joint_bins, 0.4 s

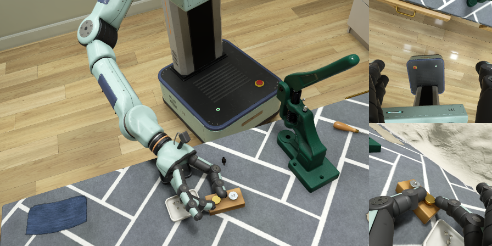R joints 84 103 89 77 -61 19 -7, 748 -573 42, 96 17 -22, 25 -89 38, 50, tips 0 -18 175, 15 91 178, -15 18 176. L joints -45 38 -8 81 -37 88 107, 525 -86 380, 0 0 -100, 0 -100 0, 152, tips 0 92 177, 15 -91 178, -15 -91 178. Torso joints 519. Camera 1073 -784 811, -56 28 -78, 57 81 -11

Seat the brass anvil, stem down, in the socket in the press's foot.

129 123 125 132 129 124 135 59 128 128 128 128 128 128 128 128 128 128 128 128 128 128 128 128 255 128 128 128 128 128 128 128 128 128 128
